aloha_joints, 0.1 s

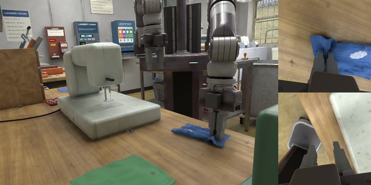R joints -19 7 26 106 1 38 -18, 387 -72 962, 3 2 -100, 60 -80 0, 36. L joints -4 67 10 52 3 46 -29, 619 136 795, 8 -5 -100, -51 -86 0, 8. Torso joints 675. Camera 1152 81 1029, -94 -28 -21, -27 96 -6
[-0.077, 1.168, 0.182, 0.902, 0.058, 0.802, -0.501, 0.08, -0.335, 0.122, 0.457, 1.856, 0.019, 0.667, -0.323, 0.38, 0.675]

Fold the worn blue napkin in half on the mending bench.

[-0.080, 1.181, 0.178, 0.893, 0.050, 0.811, -0.492, 0.05, -0.335, 0.123, 0.456, 1.855, 0.019, 0.669, -0.323, 0.38, 0.675]
